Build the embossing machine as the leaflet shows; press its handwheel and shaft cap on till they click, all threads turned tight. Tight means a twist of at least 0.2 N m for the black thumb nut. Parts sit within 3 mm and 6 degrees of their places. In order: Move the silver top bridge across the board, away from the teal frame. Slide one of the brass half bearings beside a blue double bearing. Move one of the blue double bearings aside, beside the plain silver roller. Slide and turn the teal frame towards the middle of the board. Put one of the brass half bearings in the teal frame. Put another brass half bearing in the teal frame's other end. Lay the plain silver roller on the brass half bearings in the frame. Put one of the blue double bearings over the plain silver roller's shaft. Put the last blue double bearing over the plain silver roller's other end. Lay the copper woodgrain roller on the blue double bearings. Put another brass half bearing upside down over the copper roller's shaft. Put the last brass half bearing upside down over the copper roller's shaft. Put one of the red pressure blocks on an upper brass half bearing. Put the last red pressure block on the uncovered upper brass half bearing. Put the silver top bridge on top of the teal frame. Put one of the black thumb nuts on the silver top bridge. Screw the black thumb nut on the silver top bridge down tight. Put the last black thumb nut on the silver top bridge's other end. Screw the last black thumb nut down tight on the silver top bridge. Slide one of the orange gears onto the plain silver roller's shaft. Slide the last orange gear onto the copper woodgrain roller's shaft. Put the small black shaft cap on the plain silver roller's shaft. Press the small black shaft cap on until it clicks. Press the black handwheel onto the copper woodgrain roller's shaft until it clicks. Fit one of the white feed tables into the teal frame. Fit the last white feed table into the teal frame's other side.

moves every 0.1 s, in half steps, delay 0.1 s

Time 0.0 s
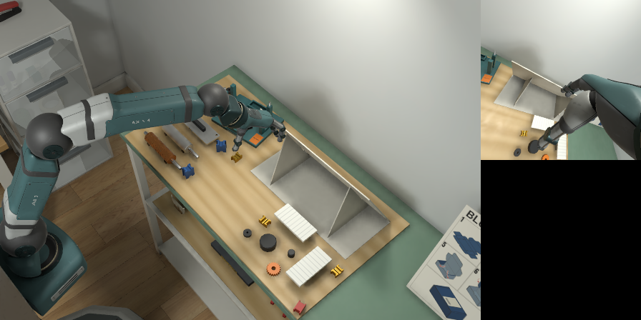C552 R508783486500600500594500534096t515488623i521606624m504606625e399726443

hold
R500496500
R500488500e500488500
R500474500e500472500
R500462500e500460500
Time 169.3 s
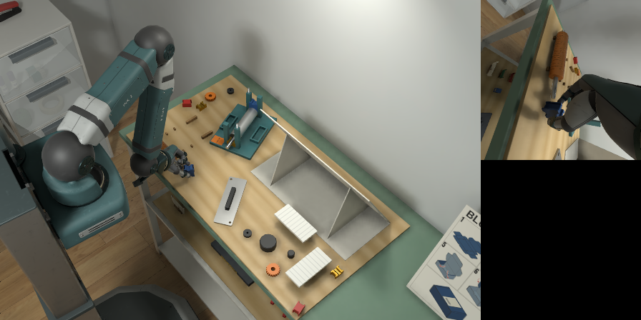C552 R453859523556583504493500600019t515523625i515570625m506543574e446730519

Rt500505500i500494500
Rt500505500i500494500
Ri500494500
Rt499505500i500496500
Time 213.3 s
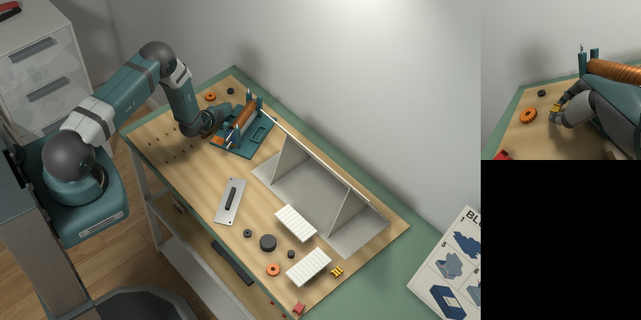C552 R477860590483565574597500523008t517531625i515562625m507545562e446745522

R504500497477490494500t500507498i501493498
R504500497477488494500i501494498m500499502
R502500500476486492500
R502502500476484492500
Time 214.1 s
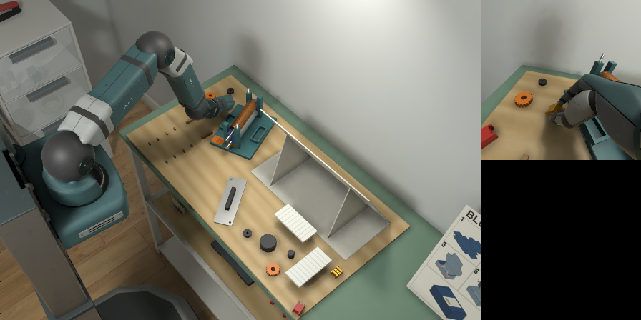C552 R478860588479587544590500543008t517530625i516562625m507544565e446736521

R500502502478476488500
R501502504478476488500
R501502504480476487500
R500504502481474485500
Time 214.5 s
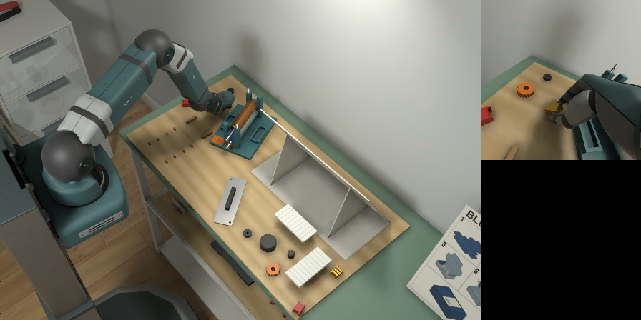C552 R478861588482595526582500558007t516531625i515563625m507544565e445734521

R500504502483472485500
R498504502483472485500
R498502502485472484500
R498502502487472484500
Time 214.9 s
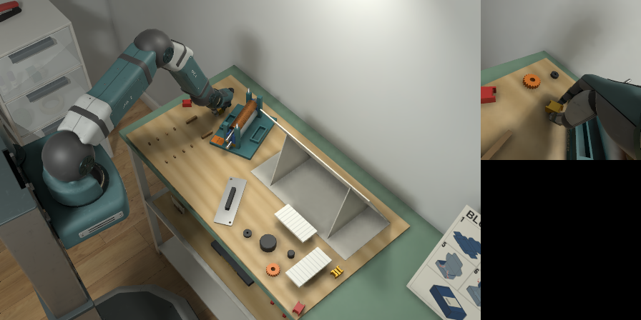C552 R478862588489599511568500573007t516531625i515563626m507544565e445734521

R498504502487472484500
R498504502487470484500
R498502502489472484500
R498502500491472483500
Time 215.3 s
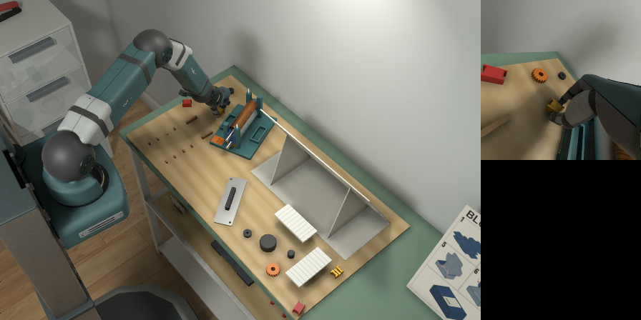C552 R479863588500600500551500586007t516531625i515563626m507544565e444735522

R496502501493472481500
R496502501493474483500
R498502500494484491500
R500502500497494496500
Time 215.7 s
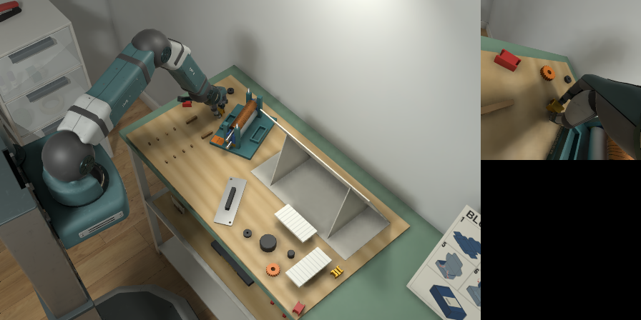C552 R478863588512599496534500594007t516531625i515563626m507544565e443735522

hold
hold
Rt500503499i501496499
Rt500499500i500499500
Rt500498500i500502500
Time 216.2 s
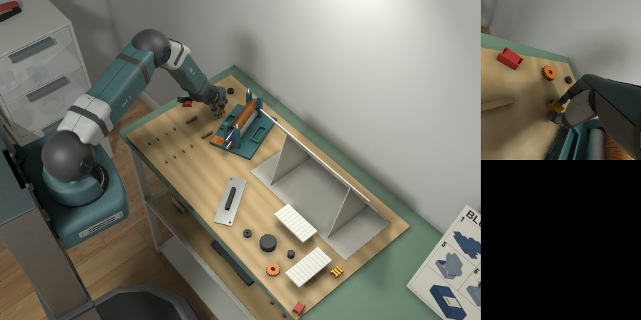C552 R479863588513599495533500594008t516531625i515563626m507544565e443735522

Rt500496500i500505500
Rt500496500i500505500
hold
Rt500496500i499504500
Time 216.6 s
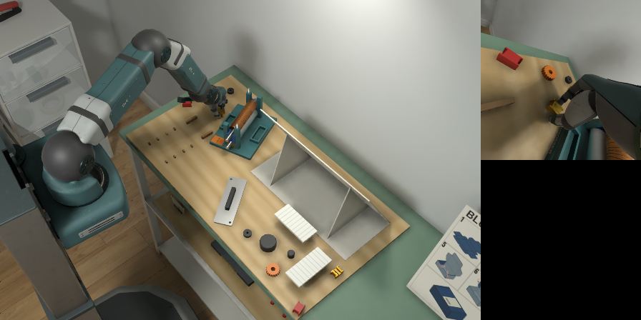C552 R479863588513599495533500594012t516528624i515565625m507544565e443735522

hold
R500496500t500494500i499506500m500499503
R498488500m500499505
R496482501502504502500t500497500i500502500m500500506
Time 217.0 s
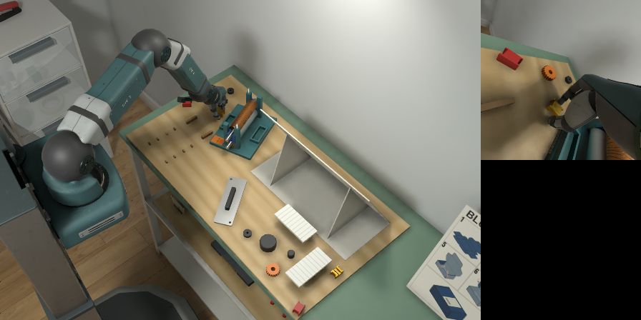C552 R478863588513599495533500594019t515523624i514571625m507543567e443735522

R494482503503508506500t500501500i501499500m500500505
R492486503501510508500m500500502
R491490506501510508500m499500502
R492494503503508506500i500499500
